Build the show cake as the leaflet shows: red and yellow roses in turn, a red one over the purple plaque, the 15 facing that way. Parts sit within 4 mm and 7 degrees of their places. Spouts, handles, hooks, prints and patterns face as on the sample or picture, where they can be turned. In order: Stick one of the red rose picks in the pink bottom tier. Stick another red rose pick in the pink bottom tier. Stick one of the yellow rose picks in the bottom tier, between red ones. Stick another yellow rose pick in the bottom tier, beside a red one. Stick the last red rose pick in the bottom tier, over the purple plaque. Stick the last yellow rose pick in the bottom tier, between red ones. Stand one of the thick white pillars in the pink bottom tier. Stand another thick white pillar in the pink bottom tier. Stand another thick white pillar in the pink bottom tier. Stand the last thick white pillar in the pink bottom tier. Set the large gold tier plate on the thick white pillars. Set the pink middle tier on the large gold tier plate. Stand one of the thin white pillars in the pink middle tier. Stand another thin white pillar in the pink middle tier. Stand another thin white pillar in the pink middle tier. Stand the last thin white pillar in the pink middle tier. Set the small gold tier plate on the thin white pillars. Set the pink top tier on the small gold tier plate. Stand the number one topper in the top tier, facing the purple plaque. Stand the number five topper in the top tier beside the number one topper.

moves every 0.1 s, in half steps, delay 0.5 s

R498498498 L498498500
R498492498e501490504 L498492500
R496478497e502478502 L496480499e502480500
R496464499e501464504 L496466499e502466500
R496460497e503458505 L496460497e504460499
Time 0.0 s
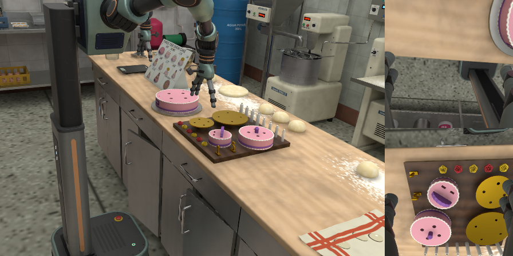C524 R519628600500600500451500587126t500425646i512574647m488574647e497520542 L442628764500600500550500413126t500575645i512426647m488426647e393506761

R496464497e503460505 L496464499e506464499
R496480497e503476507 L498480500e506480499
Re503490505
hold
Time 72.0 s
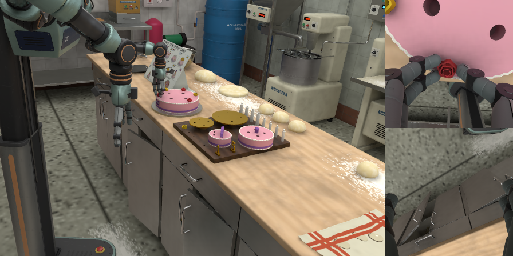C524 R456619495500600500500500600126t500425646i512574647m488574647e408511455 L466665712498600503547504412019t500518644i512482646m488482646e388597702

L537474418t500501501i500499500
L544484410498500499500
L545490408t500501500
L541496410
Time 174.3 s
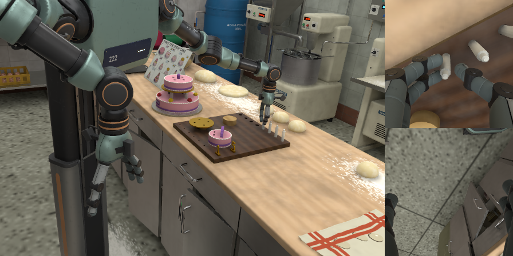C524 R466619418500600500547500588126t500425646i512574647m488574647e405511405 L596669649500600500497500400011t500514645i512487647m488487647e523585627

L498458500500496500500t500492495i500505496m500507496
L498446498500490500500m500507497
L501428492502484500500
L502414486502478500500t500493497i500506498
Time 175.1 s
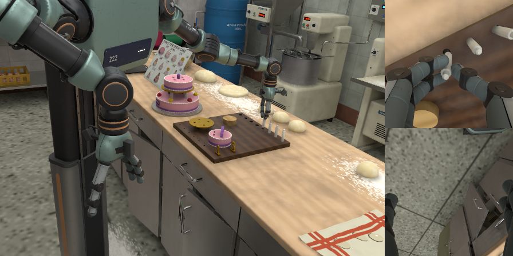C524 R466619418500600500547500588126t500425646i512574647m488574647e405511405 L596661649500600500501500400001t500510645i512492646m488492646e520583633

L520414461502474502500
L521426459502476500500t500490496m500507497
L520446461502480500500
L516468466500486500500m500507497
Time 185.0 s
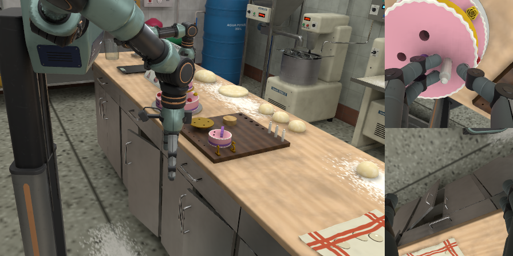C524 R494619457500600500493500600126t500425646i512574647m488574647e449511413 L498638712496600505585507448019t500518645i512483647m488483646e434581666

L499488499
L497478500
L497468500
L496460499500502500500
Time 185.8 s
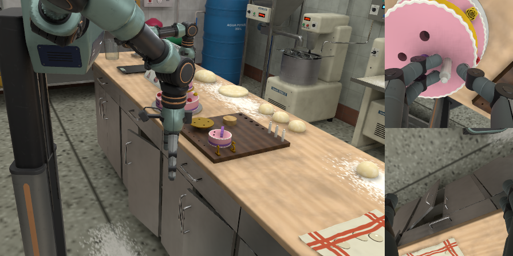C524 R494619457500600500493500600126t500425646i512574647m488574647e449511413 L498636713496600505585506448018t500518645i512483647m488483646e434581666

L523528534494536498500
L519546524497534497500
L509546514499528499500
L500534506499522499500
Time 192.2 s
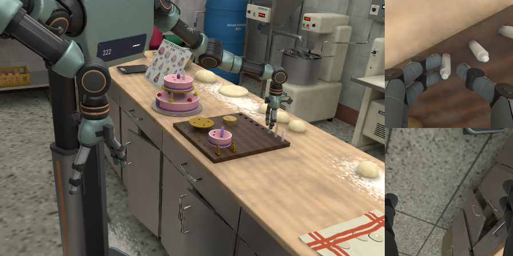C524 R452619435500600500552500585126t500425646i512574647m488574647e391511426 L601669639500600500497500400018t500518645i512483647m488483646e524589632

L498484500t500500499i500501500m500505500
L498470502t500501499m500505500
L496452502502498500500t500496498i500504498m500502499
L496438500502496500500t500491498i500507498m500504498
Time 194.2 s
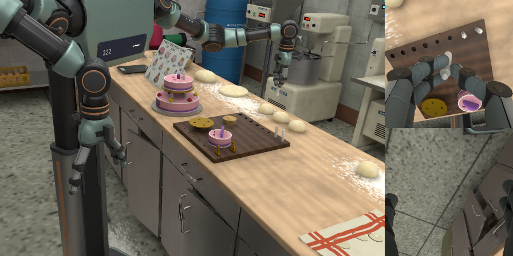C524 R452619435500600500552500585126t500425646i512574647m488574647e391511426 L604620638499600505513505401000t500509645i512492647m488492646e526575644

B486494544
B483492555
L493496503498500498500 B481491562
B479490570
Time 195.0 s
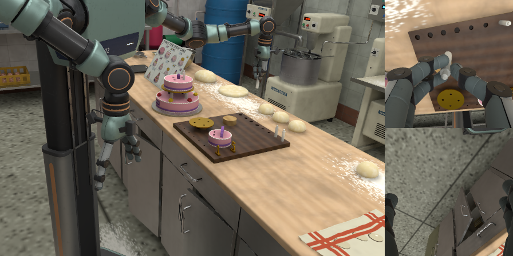C524 R464619443500600500538500593126t500425646i512574647m488574647e402511423 L581620667498600505528505404000t500509645i512492647m488492646e507575659

B481491563
B484493553
B487495542
B491496532
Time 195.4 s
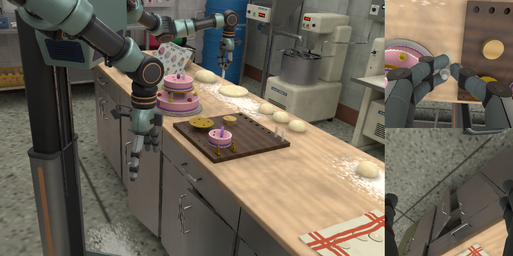C524 R478619455500600500516500599126t500425646i512574647m488574647e422511423 L542620700498600504549504413000t500509645i512492647m488492646e472575676

B494498520
hold
hold
hold
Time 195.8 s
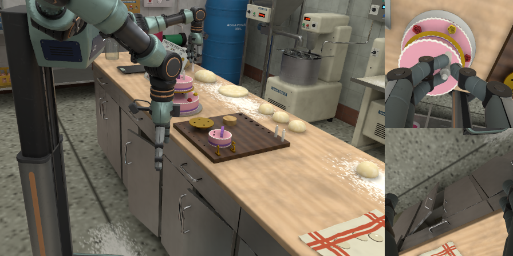C524 R487619468500600500498500600126t500425646i512574647m488574647e439511427 L506619720498600503564504423000t500509645i512492647m488492646e440575684

hold
hold
L494512498
L494530498500498500500
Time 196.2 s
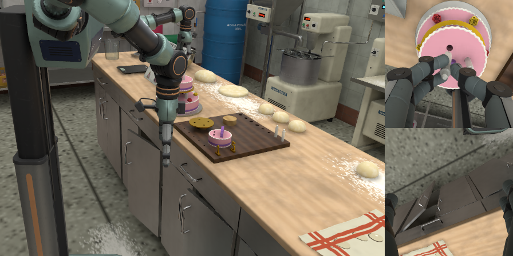C524 R489619472500600500493500600126t500425646i512574647m488574647e445510429 L496620724497600503568504426000t500509645i512492647m488492646e429575685

L494536498
L497532497
L497520497
hold
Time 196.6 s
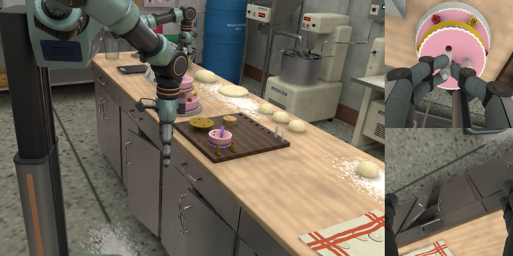C524 R489619472500600500493500600126t500425646i512574647m488574647e444511428 L496620724497600504568504426000t500509645i512492647m488492646e429575685

hold
hold
hold
L498506499
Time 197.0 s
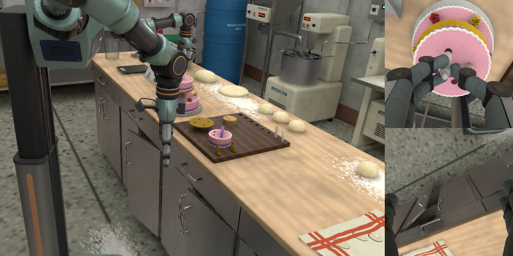C524 R489619472500600500493500600126t500425646i512574647m488574647e444511428 L496628724497600503568504427000t500509645i512492647m488492646e428578684

L500514500
L498518499
L498514499
hold
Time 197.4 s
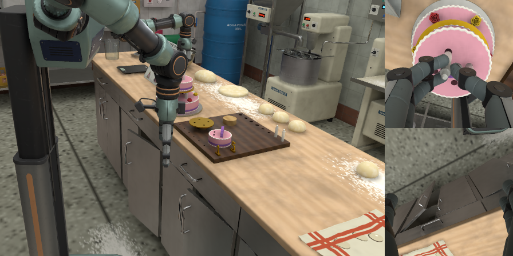C524 R489619472500600500493500600126t500425646i512574647m488574647e444511428 L496628724497600503568505427000t500509645i512492647m488492646e428578684

L497502497500498500500
hold
hold
L497508500
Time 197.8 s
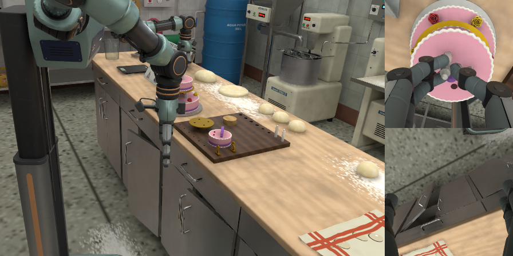C524 R489619472500600500493500600126t500425646i512574647m488574647e444511428 L496631724497600503568505427000t500509645i512492647m488492646e428579683

L497514500
L497518500
L497518500
L497518500
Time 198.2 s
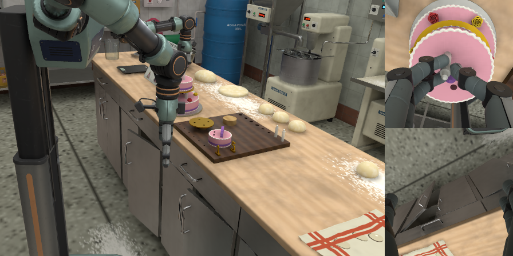C524 R489619471500600500493500600126t500425646i512574647m488574647e444511428 L496631724497600503569505428000t500509645i512492646m488492646e429579683

L496518499
L497512497
hold
hold
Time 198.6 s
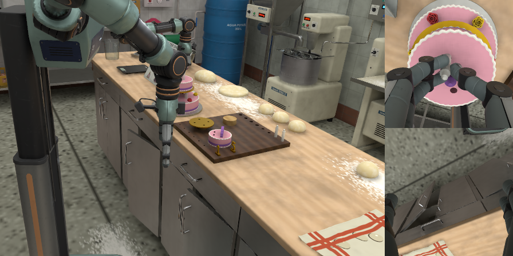C524 R489619471500600500493500600126t500425646i512574647m488574647e444511428 L496634724497600504569505428000t500509645i512492646m488492646e429580683

L497508500
hold
hold
Lt500495497i500504498m500504498
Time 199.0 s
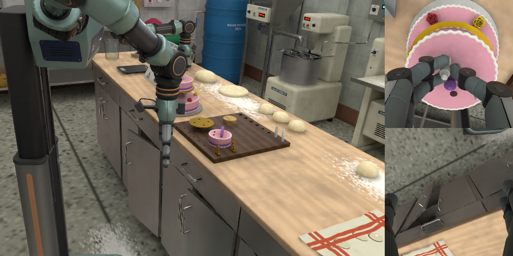C524 R489619471500600500493500600126t500425646i512574647m488574647e444511428 L496636724497600504569505428000t500508645i512492646m488492646e429581682

Lt500503500i500497500m500497500
Lt500509500i500492500m500492500
Lt500509501i500491501m500492501
Lt500508501i500491501m500492501
Lt500503501m500496501
Lt500501500i500499500m500499500
hold
L497500497
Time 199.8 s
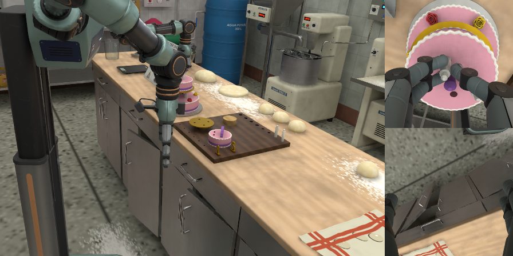C524 R489619471500600500493500600126t500425646i512574647m488574647e444511428 L496636724497600504569505428005t500512645i512490646m488489646e429581682

L498506499
L498508499
L497506500
hold
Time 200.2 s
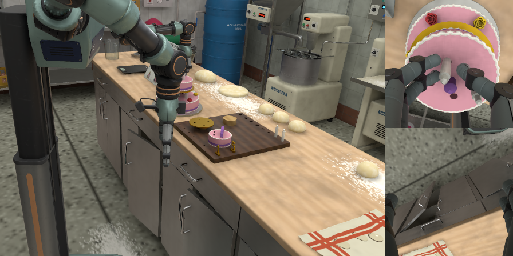C524 R489619472500600500493500600126t500425646i512574647m488574647e444511428 L496637724497600503569505428019t500518646i512482647m488483647e429581682

hold
L497498497
hold
L498496499
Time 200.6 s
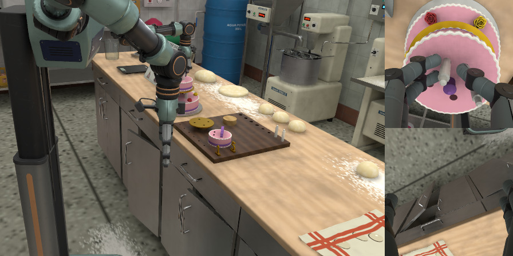C524 R489619472500600500493500600126t500425646i512574647m488574647e444511428 L496638724497600503569505428018t500518645i512483647m488483646e429582681

L498488499
L497480500
L496470499
L498460499500502500500
L502448507500506500500
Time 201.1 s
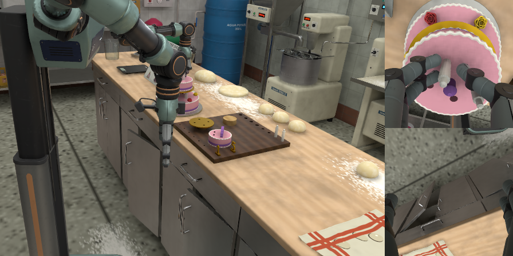C524 R489619472500600500493500600126t500425646i512574647m488574647e444511428 L496639724497600503569505428018t500518645i512483647m488483646e429582681

L510446516498510499500
L519484530497512497500
L527532539495516496500
L527546539497516497500
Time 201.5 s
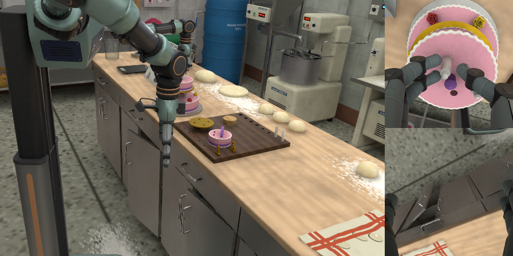C524 R489619472500600500493500600126t500425646i512574647m488574647e444511428 L496634724497600503569505427018t500518645i512483647m488483646e429581682

L524540534498514496500
L513524519500508497500
L502508504
L496500499
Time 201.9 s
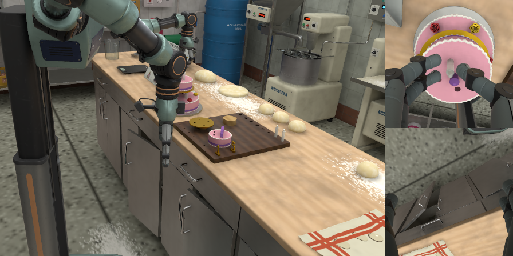C524 R489619472500600500493500600126t500425646i512574647m488574647e444511428 L499628729498600502563502422018t500518645i512483647m488483646e434577682

hold
hold
L498498499500502500500
B501500499
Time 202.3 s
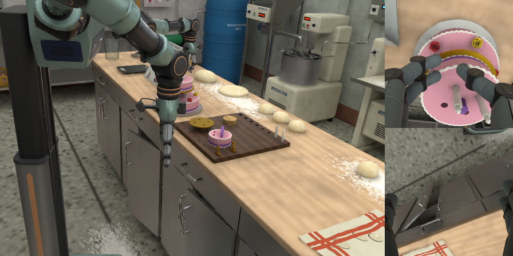C524 R490619472500600500493500600126t500425646i512574647m488574647e444511428 L504636735500600499556499417018t500518645i512483647m488483646e448571678

B503500492
B507501481
B512501467
L501498496 B517501456
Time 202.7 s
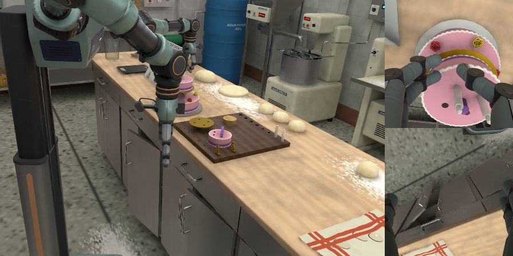C524 R489619472500600500493500600126t500425646i512574647m488574647e444511428 L503636735500600500556500417018t500518645i512483647m488483646e448571678

B522501446
B524501438
B527500430
B528500426
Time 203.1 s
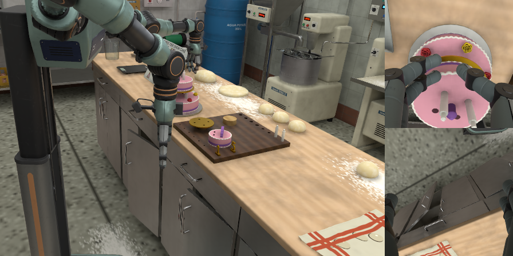C524 R487619468500600500497500600126t500425646i512574647m488574647e442511427 L512636731501600500552499415018t500518645i512483647m488483646e454571677

B528501426
B527501428
B527500429
B525500436
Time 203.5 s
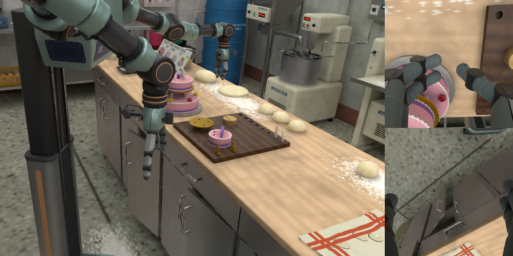C524 R481619454500600500515500599126t500425646i512574647m488574647e430510422 L552637708500600499536499407018t500518645i512483647m488483646e481570666

B521501444
B517501455
B513501465
B508500477
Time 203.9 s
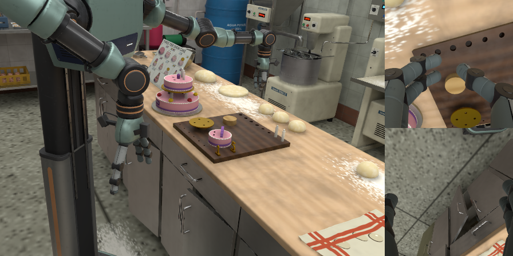C524 R469619437500600500537500593126t500425646i512574647m488574647e411511418 L594636669500600500514500401018t500518645i512483647m488483646e516571644

B503500490
hold
hold
hold
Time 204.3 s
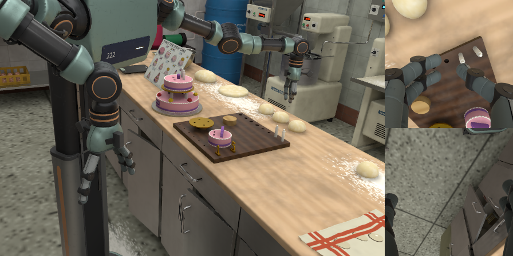C524 R458619427500600500551500586126t500425646i512574647m488574647e396511417 L619636636500600500498500400018t500518645i512483647m488483646e539571622

hold
hold
hold
hold
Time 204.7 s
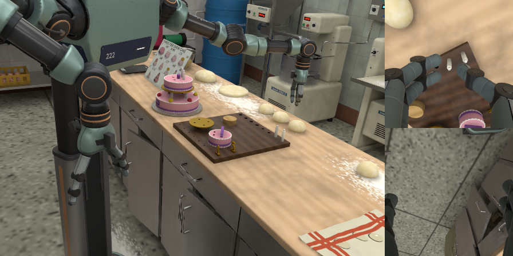C524 R455619426500600500554500584126t500425646i512574647m488574647e392511417 L622636630500600500495500400018t500518645i512483647m488483646e544571616

hold
hold
L484512499
L472526496
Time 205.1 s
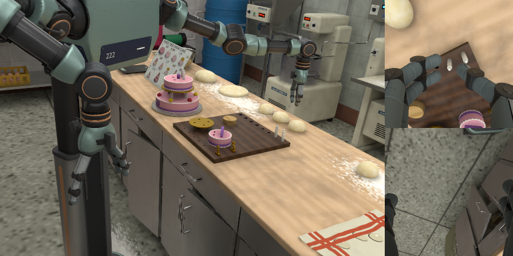C524 R455619426500600500554500584126t500425646i512574647m488574647e393511418 L623636630500600500495500400018t500518645i512483647m488483646e544571616

L456542494
L443552491
L441560491
L450564494
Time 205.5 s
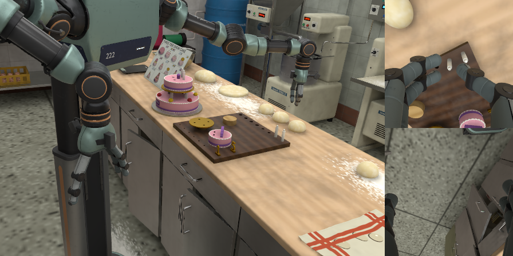C524 R455619426500600500554500584126t500425646i512574647m488574647e393511418 L622636630500600500495500400018t500518645i512483647m488483646e544571616

L466558495498498500500
L486542497
L494524498
hold
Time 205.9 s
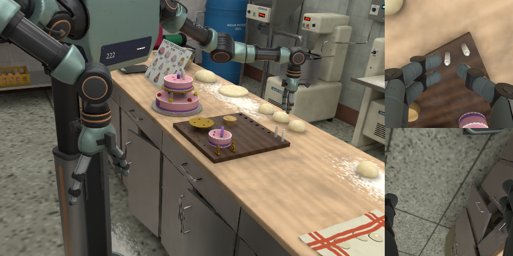C524 R455619426500600500554500584126t500425646i512574647m488574647e393511418 L613647628500600500495500400018t500518645i512483647m488483646e534581625

hold
hold
hold
hold
